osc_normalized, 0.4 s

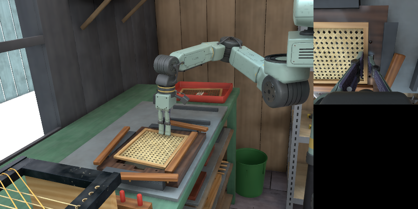R 628 61 56, 7 3 -100, 0 -100 -3, 11. Base. Camera 234 996 505, 39 -86 -32, -92 -39 -8

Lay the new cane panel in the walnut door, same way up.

[-0.012, 0.012, -0.022, -0.032, 0.000, -0.005, 1.00, 0.000, 0.000, 0.000]
